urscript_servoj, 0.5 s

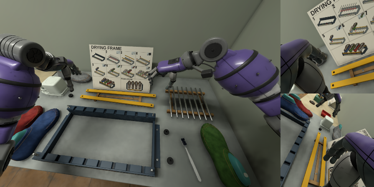R joints 65 53 -34 113 88 -69 -23, 468 -139 234, 8 16 -98, 41 90 18, 59, tips 15 9 124, 24 81 126, 6 84 125, -10 40 66. L joints 62 37 -18 108 36 -96 25, 552 250 230, 0 0 -100, -100 0 0, 96, tips 15 12 123, 21 -106 124, 4 -106 125, -12 -107 122. Torso joints 466. Base. Head -7 49. Camera 147 -10 551, 66 -9 -75, -13 -99 0
servoj([1.1299, 0.9261, -0.5911, 1.9754, 1.5347, -1.2057, -0.3967]) # right
rq_move(100) # right
set_thumb([0.015, 0.009, 0.124]) # right
set_index([0.024, 0.081, 0.126]) # right
set_middle([0.006, 0.084, 0.125]) # right
set_ring([-0.010, 0.040, 0.066]) # right
servoj([1.0758, 0.6437, -0.3191, 1.8837, 0.6289, -1.6807, 0.4407]) # left
rq_move(0) # left
set_thumb([0.015, 0.012, 0.123]) # left
set_index([0.021, -0.106, 0.124]) # left
set_middle([0.004, -0.106, 0.125]) # left
set_ring([-0.012, -0.107, 0.122]) # left
set_torso([0.466])
set_base([0.000, 0.000, 0.0000])
set_head([-0.1297, 0.8482])

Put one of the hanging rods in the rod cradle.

servoj([1.0822, 0.8749, -0.6400, 1.6168, 1.5862, -1.2516, -0.8440]) # right
rq_move(192) # right
set_thumb([0.015, 0.029, 0.124]) # right
set_index([0.024, 0.064, 0.126]) # right
set_middle([0.006, 0.068, 0.125]) # right
set_base([0.000, 0.000, -0.0002])
